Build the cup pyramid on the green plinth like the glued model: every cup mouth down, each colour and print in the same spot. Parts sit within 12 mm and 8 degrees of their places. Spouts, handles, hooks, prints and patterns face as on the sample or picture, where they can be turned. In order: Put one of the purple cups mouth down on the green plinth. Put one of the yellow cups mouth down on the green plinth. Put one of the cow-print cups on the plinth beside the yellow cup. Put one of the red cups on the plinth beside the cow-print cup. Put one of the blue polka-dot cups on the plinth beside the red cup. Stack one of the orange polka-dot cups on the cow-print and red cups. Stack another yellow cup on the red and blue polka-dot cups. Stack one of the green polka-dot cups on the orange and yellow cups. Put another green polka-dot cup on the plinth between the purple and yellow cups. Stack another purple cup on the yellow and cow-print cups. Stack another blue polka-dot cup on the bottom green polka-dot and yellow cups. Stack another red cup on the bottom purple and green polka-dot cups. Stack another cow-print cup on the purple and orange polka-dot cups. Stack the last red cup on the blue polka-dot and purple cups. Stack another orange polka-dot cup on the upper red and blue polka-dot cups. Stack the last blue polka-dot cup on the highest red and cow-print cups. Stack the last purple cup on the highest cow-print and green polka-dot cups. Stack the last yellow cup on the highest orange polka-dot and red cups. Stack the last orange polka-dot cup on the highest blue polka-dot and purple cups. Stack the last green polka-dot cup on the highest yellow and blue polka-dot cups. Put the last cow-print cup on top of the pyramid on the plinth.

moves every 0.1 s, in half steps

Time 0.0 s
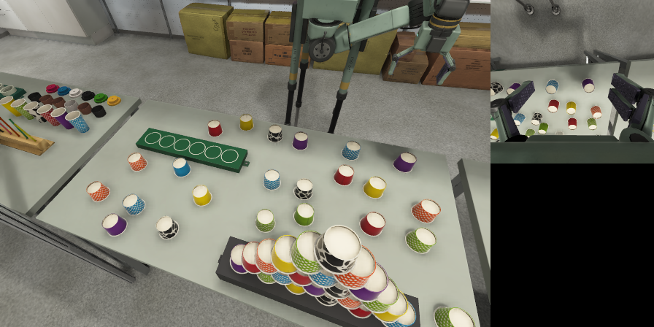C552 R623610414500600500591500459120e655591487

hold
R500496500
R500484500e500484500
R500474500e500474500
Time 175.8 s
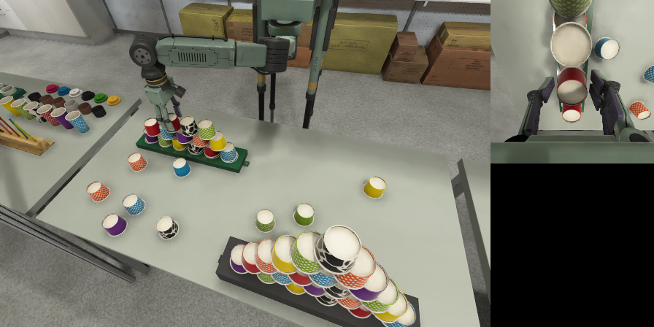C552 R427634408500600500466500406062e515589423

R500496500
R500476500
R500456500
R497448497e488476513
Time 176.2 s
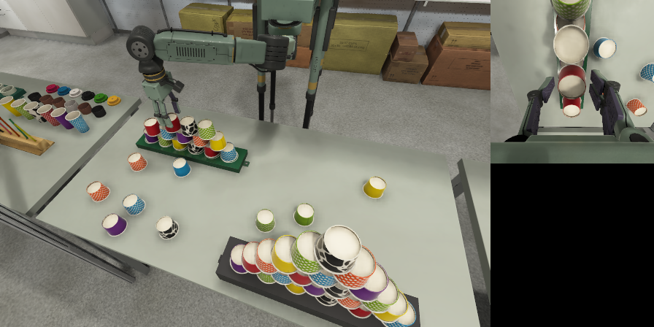C552 R427629408500600500466500406062e514588423

R493454494e484478515
R491464493e484484513
R491476493
R496486495
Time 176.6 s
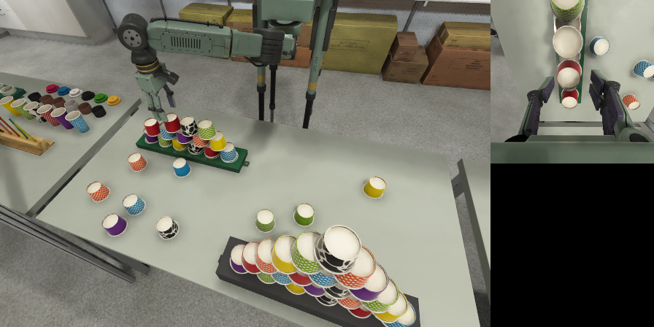C552 R425622407500600500466500406062e511585426

R497496499
hold
hold
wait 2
B505497500
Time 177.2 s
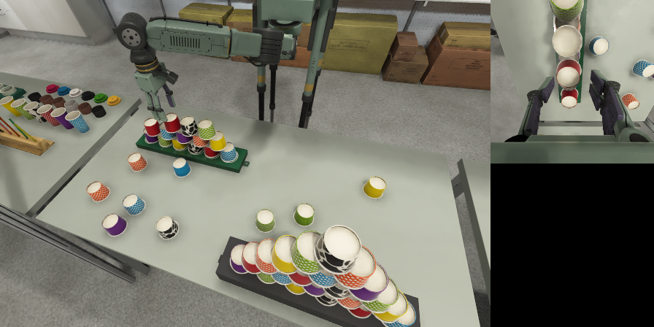C552 R425622407500600500466500406062e510584426

B515491500
B526483500
B536476500
B544471500
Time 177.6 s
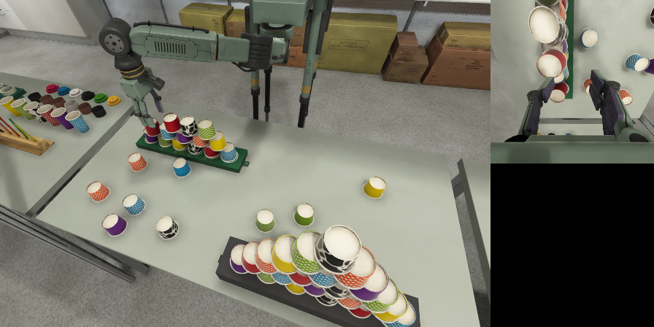C552 R417622400500600500466500406062e501584419

B551467500
B554465500
B556463500
B557463500
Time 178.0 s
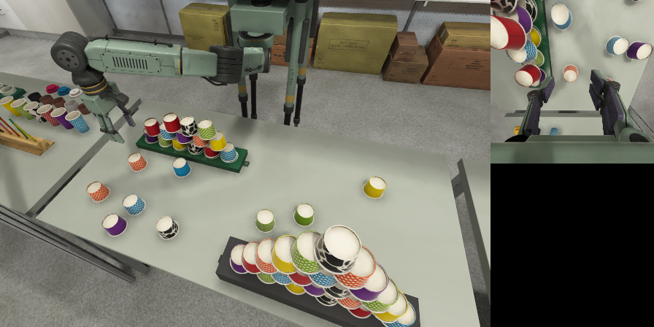C552 R393622382500600500466500406062e481584404

B555464500
B551467500
B545470500
B537476500
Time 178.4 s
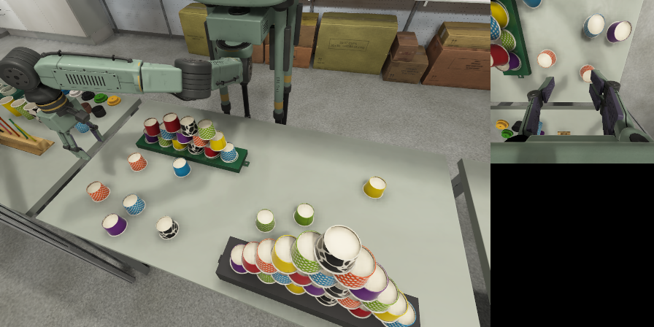C552 R373622367500600500466500406062e460584388

B526483500
B516490500
hold
hold
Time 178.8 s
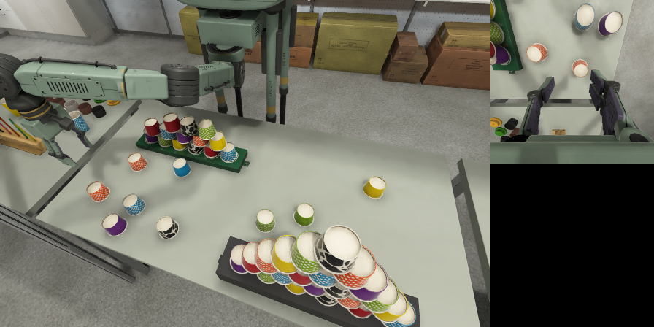C552 R368622363500600500466500406062e453584383

hold
hold
hold
hold
hold
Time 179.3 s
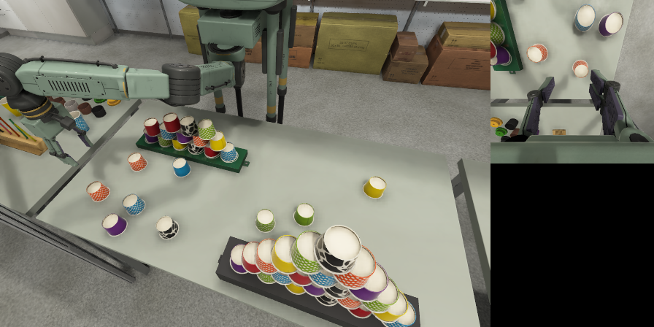C552 R368622363500600500466500406062e453584383

R496522495
R490548491
R483578485
R478592483e490540487
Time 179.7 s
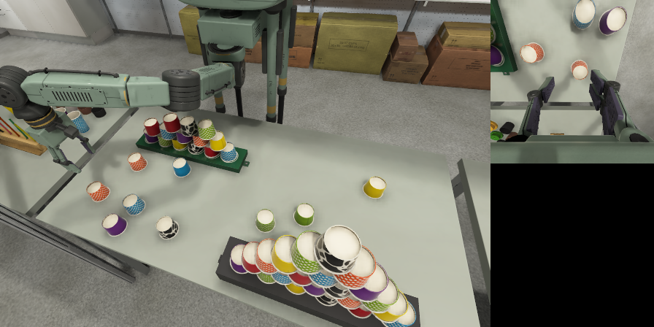C552 R366630362500600500466500406062e452589381

R477600481e488544487
R477598481e489546489
R481586484e487544490
R485566489e489532494
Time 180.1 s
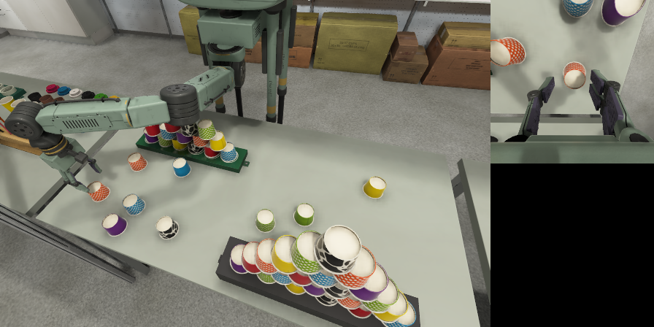C552 R362648358501600500466501406062e449598379

R491540495
R495518498
R498504501
hold
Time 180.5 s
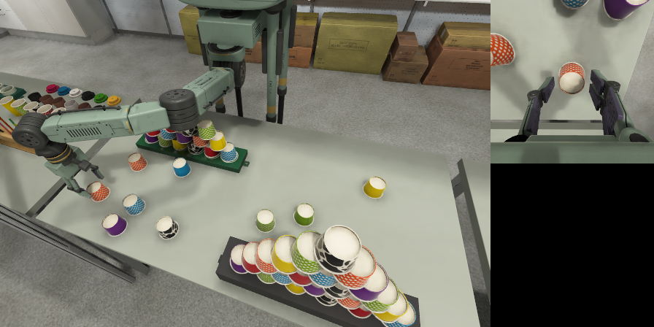C552 R360656357500600500466500406062e448601378

hold
hold
R500508500
R499518503
R499528503
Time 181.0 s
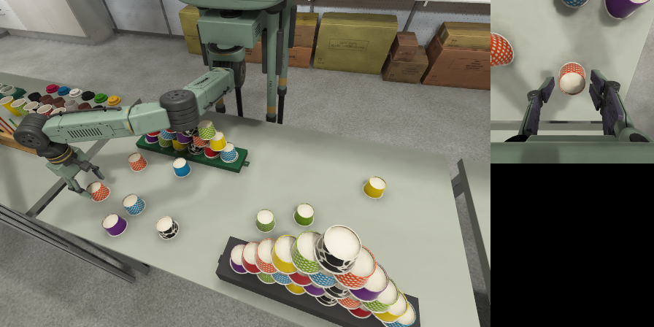C552 R360657358500600500466500406062e448602378

R500530500
R500528500
R500522500
R500514500
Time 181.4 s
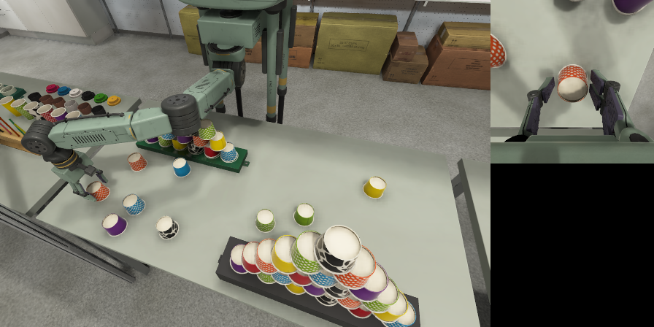C552 R360663358500600500466500406062e448605377

R500508500
hold
hold
R500500500500500500488
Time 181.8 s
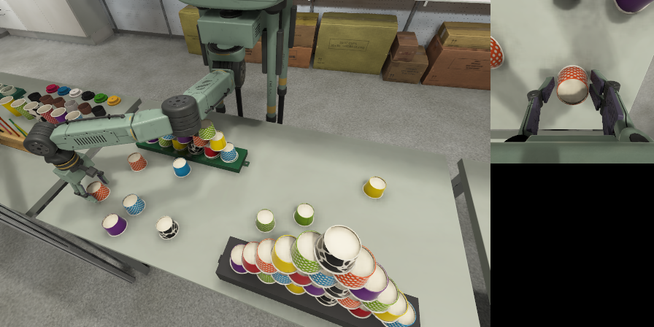C552 R360664358500600500466500406062e448606377

hold
hold
hold
hold
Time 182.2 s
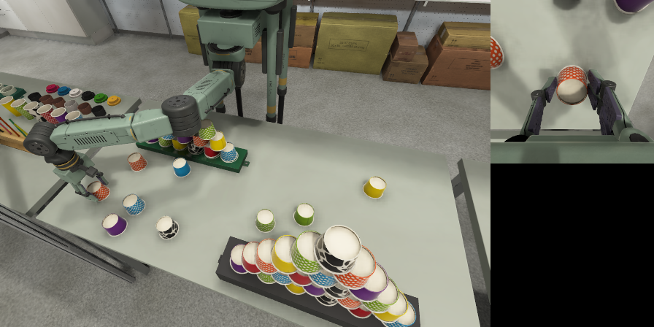C552 R360664358500600500466500406053e448606377

hold
R500498500
R500492500
R503482501
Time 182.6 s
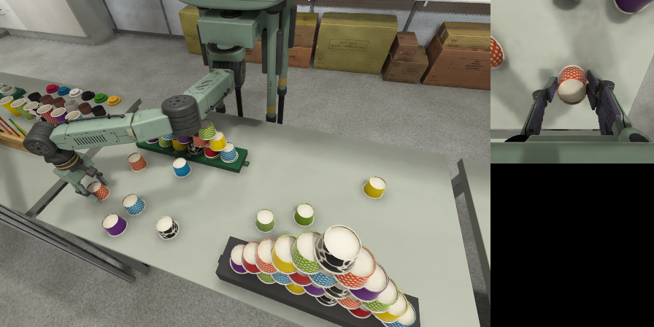C552 R360664358500600500466500406051e448605377

R515468516e517476500
R530458531e535468497
R547450548e556462495
R559444561e565460496
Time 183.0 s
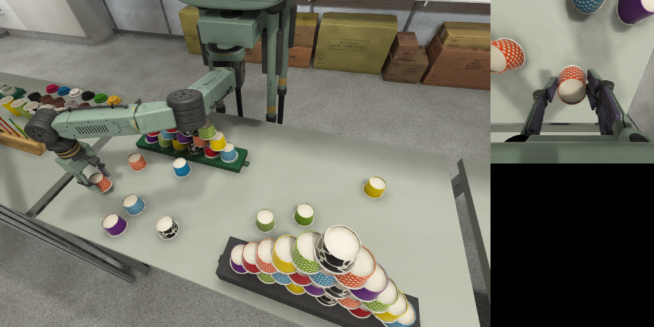C552 R366656364500600500466500406050e455600377

R566442568e571456500
R568442574e568458503
R571444575e569460507
R572446577e568468507
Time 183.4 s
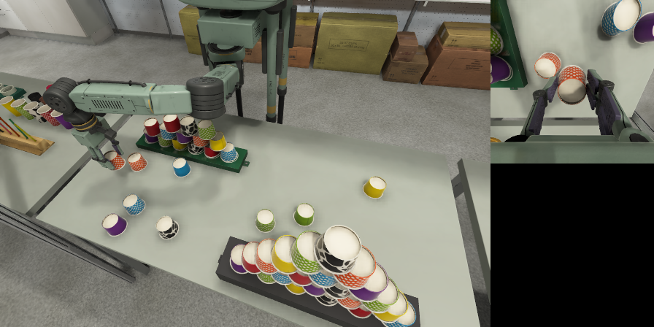C552 R378645376500600499466499406050e470591377

R574450578e560494500
R573452581e560500500
R577456584e558492505
R575462584e556480512
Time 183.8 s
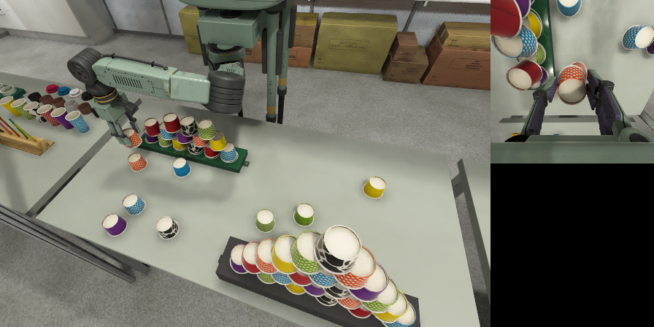C552 R395634394499600499466499406050e483588378

R572472583e553482513
R566484579e546484514
R555494566
R542500552
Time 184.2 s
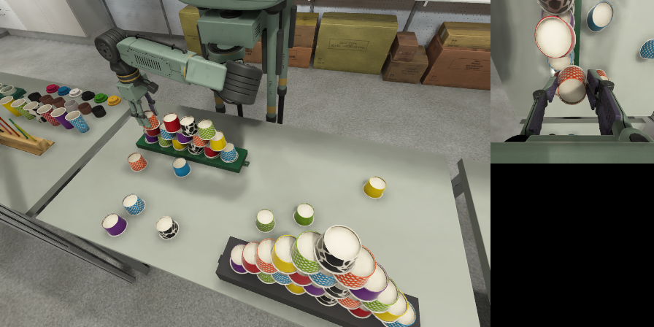C552 R408630410500600499466499406050e492585381

R525506529
R509508512
hold
R498502501
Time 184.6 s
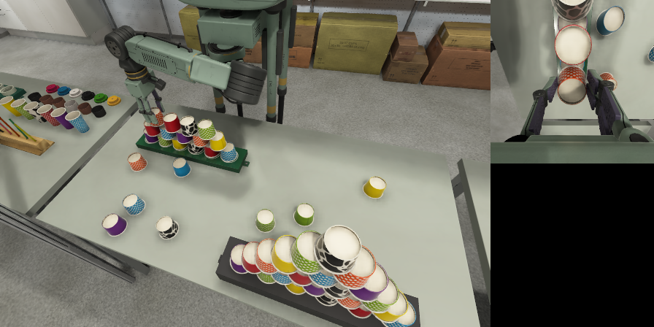C552 R411631414500600500466500406050e494585381

hold
hold
R497510499
R496518500
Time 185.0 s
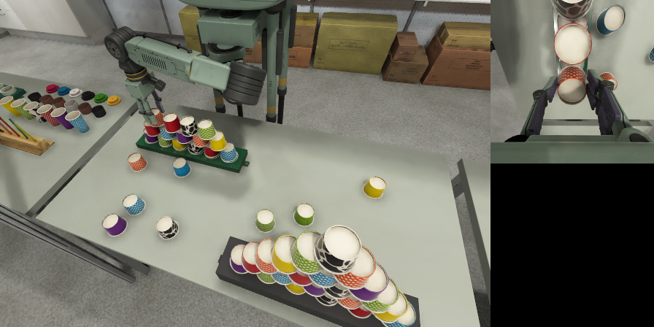C552 R411632414500600500466500406050e494585381

R496520501
R498512501501500502512
R500506500
hold
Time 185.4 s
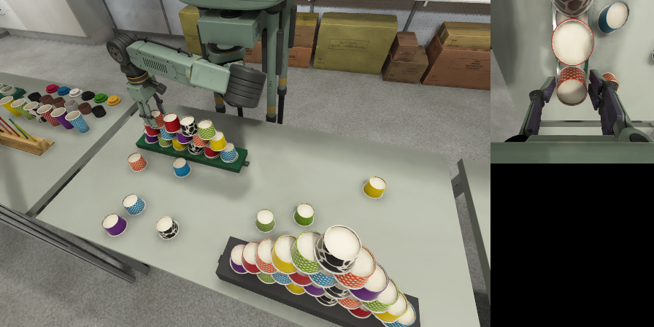C552 R411635414499600500466500406061e494587380

hold
R500494500
R500476500
R499456498e499480509
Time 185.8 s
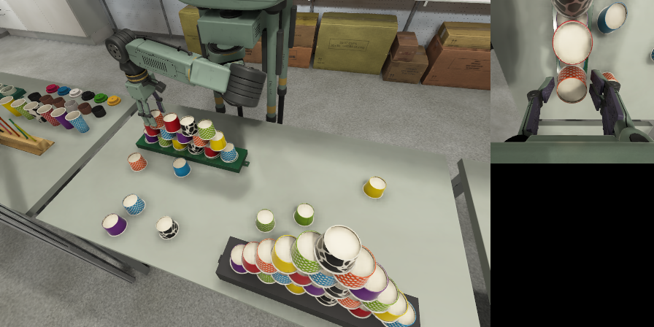C552 R411633414499600500466500406062e494587380

R496452480e502480510
R496460457
R491478428
R486494411
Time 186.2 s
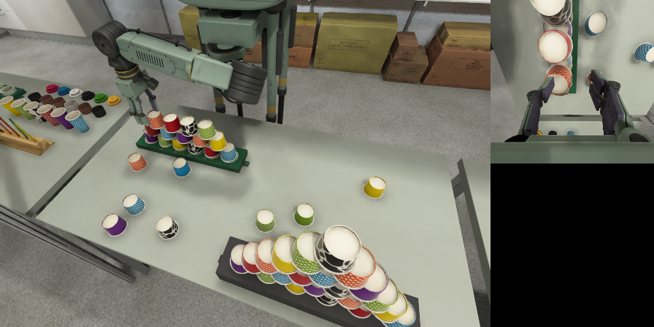C552 R410625406499600500466500406062e494585381

R483512397e498522490
R480524392e496524489
R480536392e490528487
R480546392e487536484
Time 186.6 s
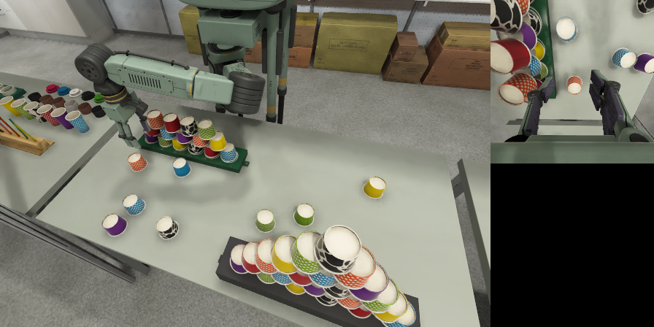C552 R405630382500600501466501406062e493591379

R480554396e485536484
R478560397e479536485
R479562399e477536486
R478564403e475536486
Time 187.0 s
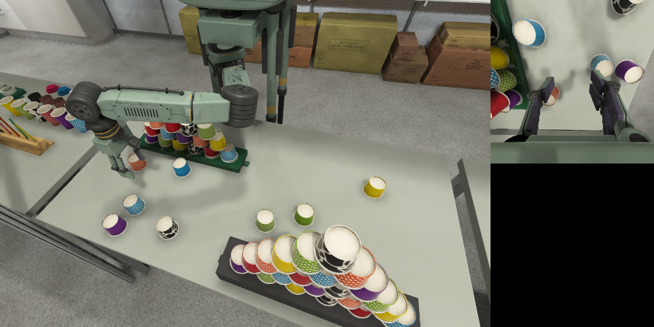C552 R402640363500600501466501406062e489598375

R480562411e471532488
R481558419
R482550434
R486540449
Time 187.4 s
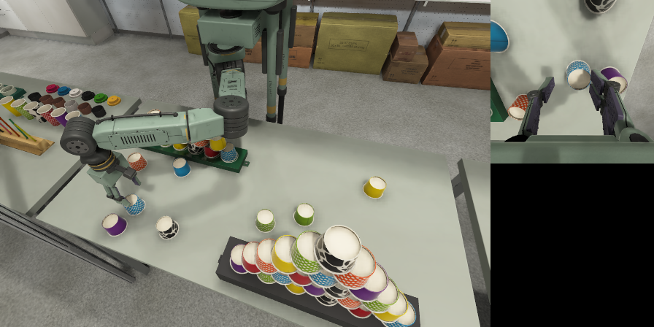C552 R398652347500600501466501406062e483605373

R491526471
R494514490
hold
hold
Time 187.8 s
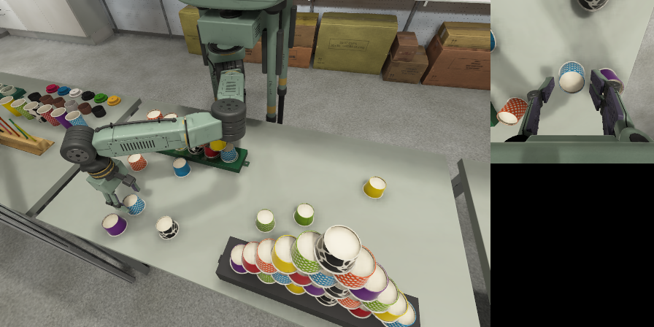C552 R397656343500600501466500406062e481607372

hold
R500510500
R499518503
R501528502499502498500
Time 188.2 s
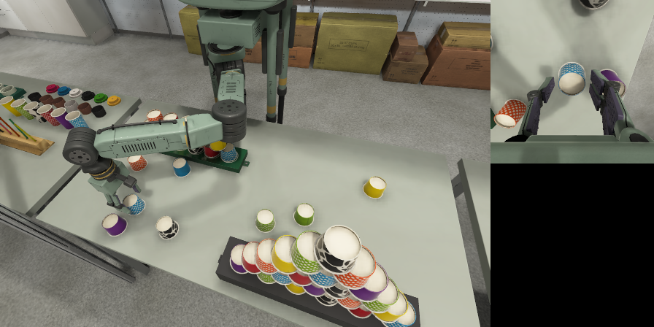C552 R397658343500600500466500406062e482608372

R500530500
R500528500e502506499
R498522501
R500514500
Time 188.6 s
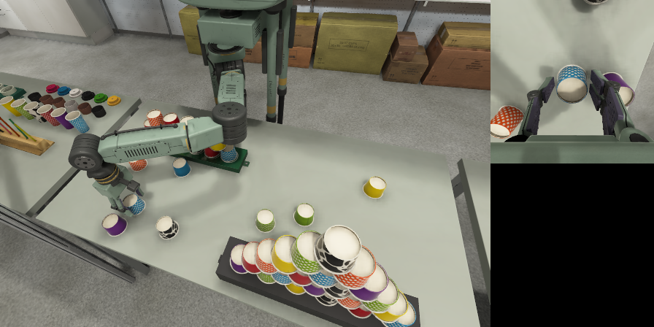C552 R397663343500600500465500406062e482610372

R500508500
hold
hold
R500500500500500500488
hold
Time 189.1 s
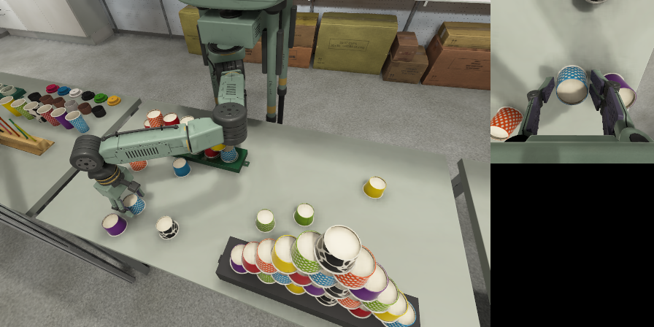C552 R397664343500600500465500406062e482611372

hold
hold
hold
hold
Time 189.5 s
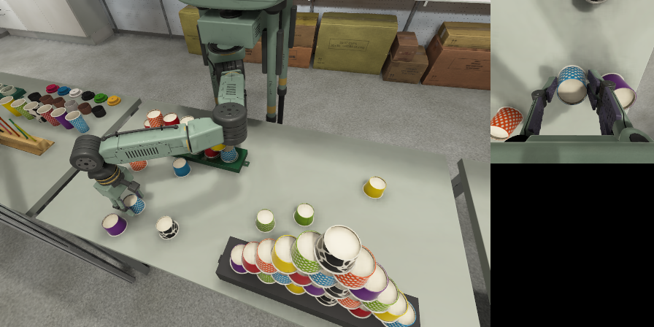C552 R397664343500600500465500406052e482611372

R500498500
R500492500
R501480502
R510468513
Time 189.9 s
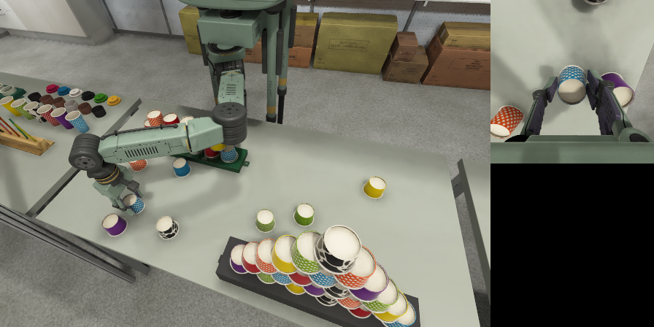C552 R397662343500600500465500406051e482610372

R519456527
R528446543
R535438555e544462513
R542434563
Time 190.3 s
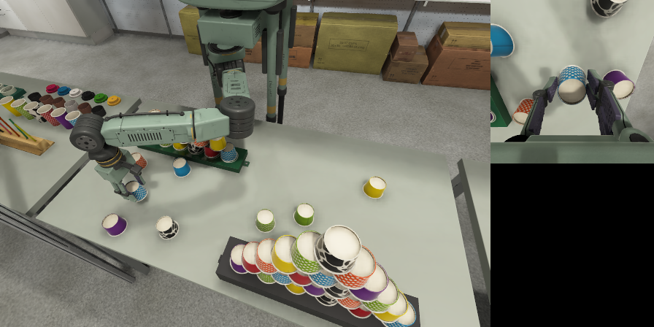C552 R402652351500600499465499406051e489605374

R547430569
R549428575
R551428579e555462523
R553432580e549460526
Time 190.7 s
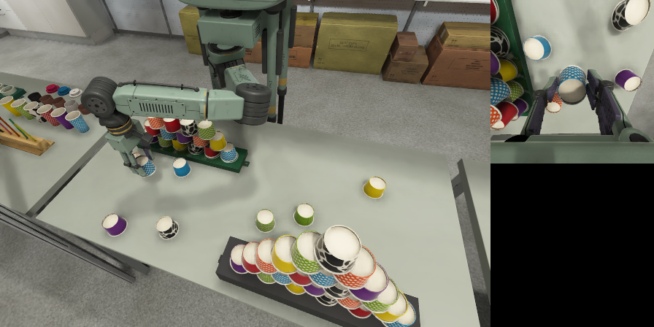C552 R411639364500600499466499406050e499597378

R555432584e550462527
R552438582e545470527
R550444581e543472528
R551450583e543476528
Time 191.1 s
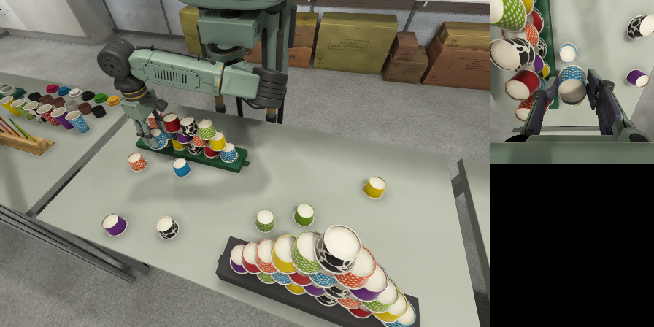C552 R423624383500600499466499406050e509590384

R550458581e538480526
R546472578e536486525
R540484572e532490522
R533496560e526496516
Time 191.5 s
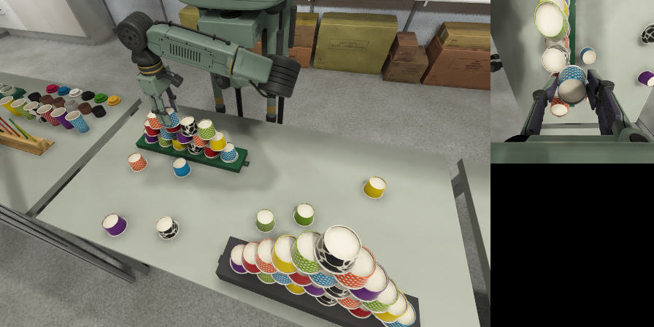C552 R431618397500600499465499406050e517587389

R525504546e522500511
R513508527
R504508511
R501506502
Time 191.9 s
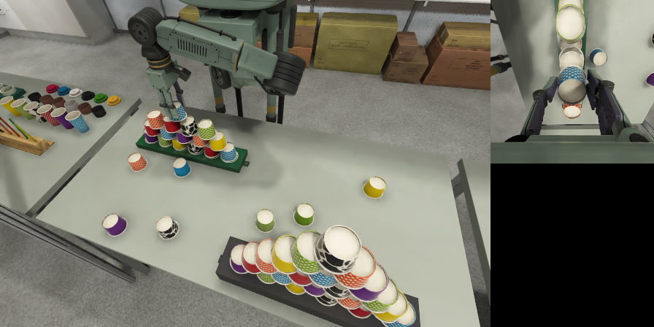C552 R435619405500600499465499406050e520587390

hold
hold
hold
R498508501
R498518501
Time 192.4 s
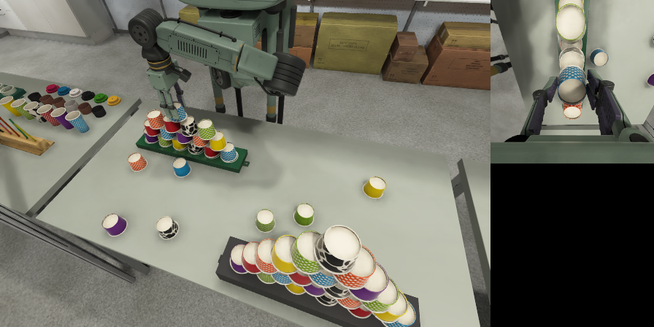C552 R435620405500600500465500406051e520587390

R498518501
R500510500501500502511
R500504500
hold
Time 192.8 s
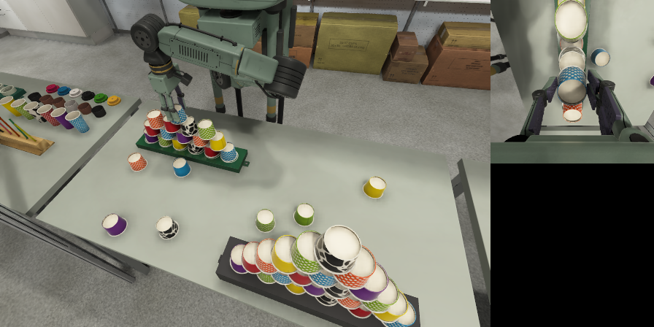C552 R435623405500600500465500406052e520589390

hold
R500496500
R500476500
R499456496
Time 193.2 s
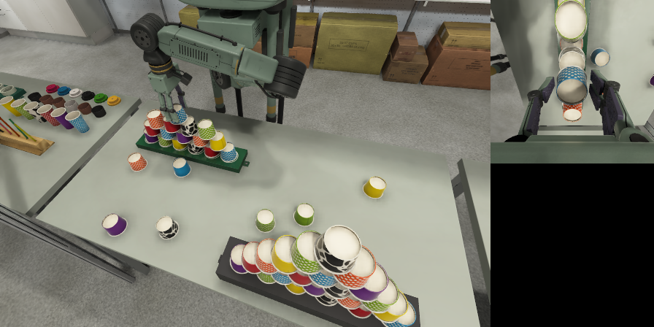C552 R435622405500600500465500406062e520588390

R488452481e484474504
R476462462
R463476439
R454490423
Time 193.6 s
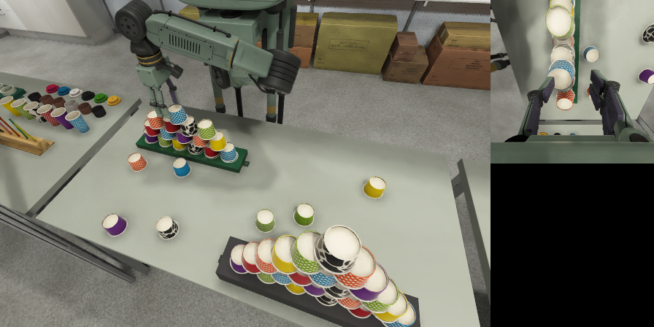C552 R431613398500600500465500406062e515585389

R447506411e452502476
R444520408e452506476
R442534405e448514473
R443544406e450522473
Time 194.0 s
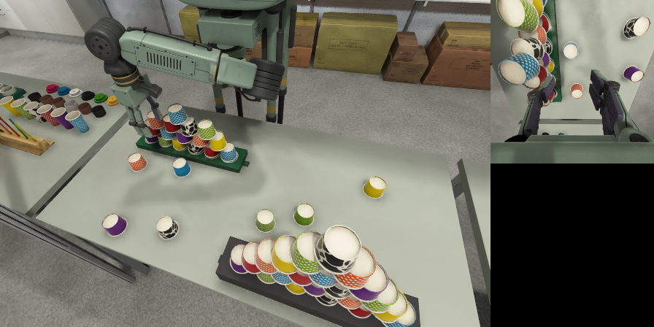C552 R421615382500600501465501406062e504586383

R444552408e448526473
R445554412e449528475
R445560410e447532476
R448562413e446530478
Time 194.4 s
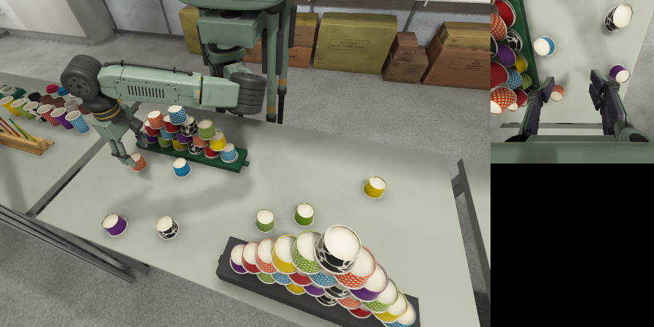C552 R409627361500600501465501406062e493592378

R448566413
R446566414496498501500
R447566416
R447568416e433536488
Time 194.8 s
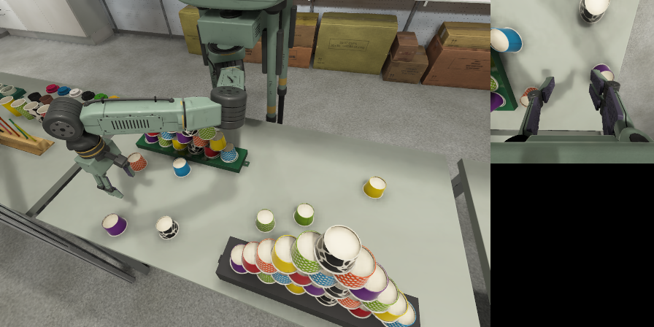C552 R398640343500600501466501406062e480600374

R452564422e432530493
R454560428e432528497
R462550442
R471540455
